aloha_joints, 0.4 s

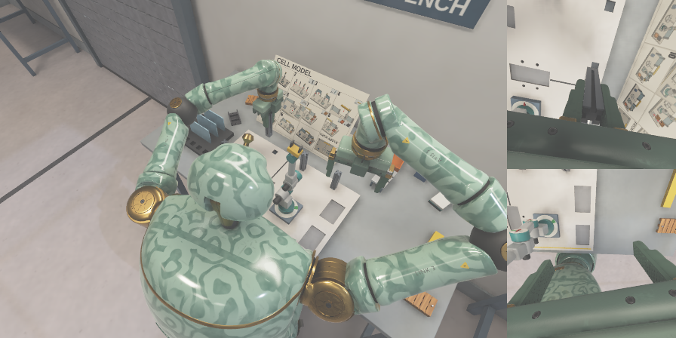R joints 154 51 -98 117 -93 130 -158, 365 -214 317, 0 0 -100, 0 -100 0, 110. L joints 114 21 -85 73 142 -127 -8, 595 120 177, -1 0 -100, 96 -27 -1, 20. Torso joints 216. Base. Camera -62 -183 909, 49 29 -82, 43 -90 -7
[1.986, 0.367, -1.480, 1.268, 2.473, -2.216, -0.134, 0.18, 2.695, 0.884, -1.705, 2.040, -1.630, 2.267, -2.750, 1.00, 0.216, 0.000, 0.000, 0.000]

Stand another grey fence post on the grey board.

[1.810, 0.321, -1.462, 1.277, 2.238, -2.066, -0.187, 0.12, 2.695, 0.886, -1.704, 2.041, -1.629, 2.267, -2.751, 1.00, 0.216, 0.000, 0.000, 0.000]
